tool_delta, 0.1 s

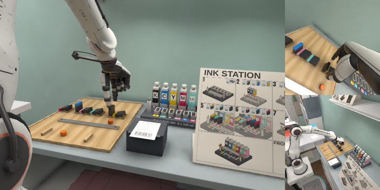R -131 262 799, 2 100 -1, 19 0 98, 38, tips 21 25 177, 22 108 178, 9 62 106, -14 57 94, -30 55 85. Base. Camera 347, 1 28 96, 100 -2 0

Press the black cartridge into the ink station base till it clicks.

R502499503500501500501t500500500i500500500m500500500r500500500l500500500 B500500500
